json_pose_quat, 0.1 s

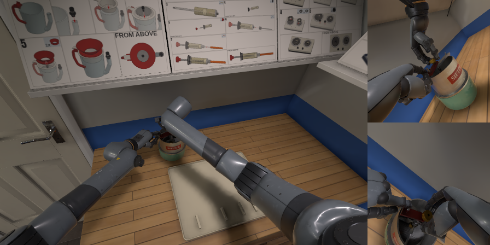R 740 -174 173, 0 1 -100, 100 -6 0, 28, tips 16 25 123, 26 69 124, 6 69 124, -13 41 64. L 721 -71 119, 32 -34 -89, -61 64 -47, 0, tips 35 -77 94, 30 -110 121, 6 -40 65, -13 -37 60. Base. Camera 145 -28 743, 71 -25 -66, -33 -94 0
{"right": {"position": [0.740, -0.174, 0.173], "rotation": [0.002, -0.729, -0.685, -0.002], "gripper": 0.028, "thumb": [0.016, 0.025, 0.123], "index": [0.026, 0.069, 0.124], "middle": [0.006, 0.069, 0.124], "ring": [-0.013, 0.041, 0.064]}, "left": {"position": [0.721, -0.071, 0.119], "rotation": [0.089, -0.363, 0.901, -0.223], "gripper": 0.000, "thumb": [0.035, -0.077, 0.094], "index": [0.030, -0.110, 0.121], "middle": [0.006, -0.040, 0.065], "ring": [-0.013, -0.037, 0.060]}, "base": [0.000, 0.000, 0.000]}

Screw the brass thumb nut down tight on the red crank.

{"right": {"position": [0.742, -0.175, 0.173], "rotation": [0.004, -0.560, -0.829, -0.005], "gripper": 0.020, "thumb": [0.017, 0.029, 0.123], "index": [0.026, 0.065, 0.124], "middle": [0.006, 0.065, 0.124], "ring": [-0.013, 0.041, 0.067]}, "left": {"position": [0.722, -0.070, 0.109], "rotation": [0.084, -0.364, 0.904, -0.207], "index": [0.029, -0.097, 0.125]}}
